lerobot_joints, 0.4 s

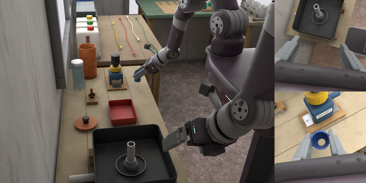R joints 71 34 82 50 118 42 16, 320 -545 52, 71 -26 -65, -34 -94 0, 40. L joints 39 19 11 135 63 42 -4, 338 238 268, 31 -52 -79, -95 -12 -29, 94. Torso joints 820. Base. Camera 548 732 729, -15 -84 -51, -99 16 2
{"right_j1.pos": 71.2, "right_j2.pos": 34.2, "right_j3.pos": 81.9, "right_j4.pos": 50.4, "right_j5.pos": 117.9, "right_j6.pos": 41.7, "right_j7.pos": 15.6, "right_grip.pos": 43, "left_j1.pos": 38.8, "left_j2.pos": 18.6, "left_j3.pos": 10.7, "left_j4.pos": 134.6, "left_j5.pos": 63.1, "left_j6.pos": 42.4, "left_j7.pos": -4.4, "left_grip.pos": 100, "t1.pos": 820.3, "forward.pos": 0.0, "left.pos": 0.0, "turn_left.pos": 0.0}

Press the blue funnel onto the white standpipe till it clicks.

{"right_j1.pos": 64.4, "right_j2.pos": 19.9, "right_j3.pos": 85.2, "right_j4.pos": 68.8, "right_j5.pos": 118.5, "right_j6.pos": 46.0, "right_j7.pos": 7.6, "right_grip.pos": 1, "left_j1.pos": 38.8, "left_j2.pos": 17.3, "left_j3.pos": 12.9, "left_j4.pos": 133.3, "left_j5.pos": 62.8, "left_j6.pos": 42.6, "left_j7.pos": -4.0, "left_grip.pos": 100, "t1.pos": 820.4, "forward.pos": 0.0, "left.pos": 0.2, "turn_left.pos": 0.0}
